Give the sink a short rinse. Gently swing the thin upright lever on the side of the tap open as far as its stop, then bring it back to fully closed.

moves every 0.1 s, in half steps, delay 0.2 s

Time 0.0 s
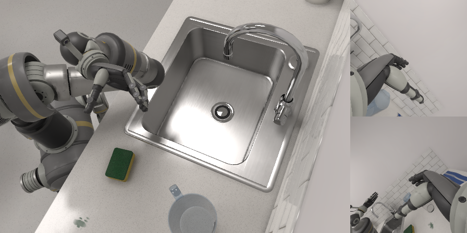C564 R339638261581497559558490419081t513490603i518589604m503590605r489590602l476588586e258714264 L455617314508488401400501492080t513510603i518411604m503411605r489410602l476412586e452694380

hold
L502502500502500498500t500497501i500503501m500504500r500504500l500503501
L508506501506500495500t500493501i500507501m500507500r500507500l500505503
L517510504513500490500t500490501i500510501m500510500r500510500l500507504
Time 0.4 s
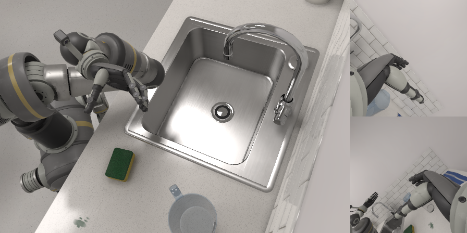C564 R339638261581498559558490419081t513490603i518589604m503590605r489590602l476588586e258714264 L455618314508489401400501492080t513510603i518411604m503411605r489411602l476413586e452695380

L523514507518498486500t500489500i500511500m500511500r500511500l500506503
L531518508524498481500t500489500i500510500m500511500r500511500l501506503
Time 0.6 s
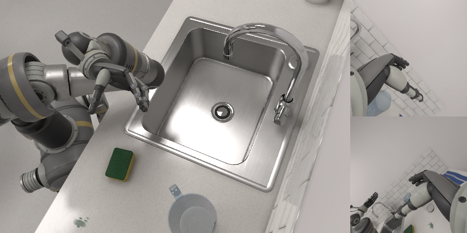C564 R339638261581498559558490419081t513490603i518589604m503590605r489590602l476588586e258714264 L457619314507493401400505492073t513504605i518418606m503417605r489417602l476417588e452696380

L535522508528496479500t500489500i500510500m500511500r500511500l501507502
L537524508529496476500t500489500i500511500m500511500r500511500l500509502
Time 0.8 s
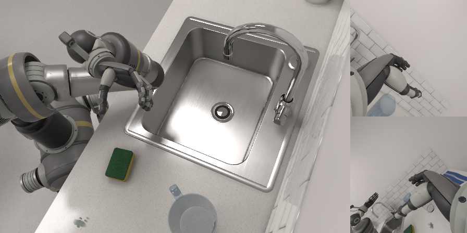C564 R339638261581498559558490419081t513490603i518589604m503590605r489590602l476588586e258714264 L460621315508501400401512492060t513497604i518425605m503424605r490424602l477421590e451698381

L537526508531496476500t500498500i500499500m500501500r500505500l500508501
L537526510532494478500t500493500i500502500m500501500r500505500l499506499
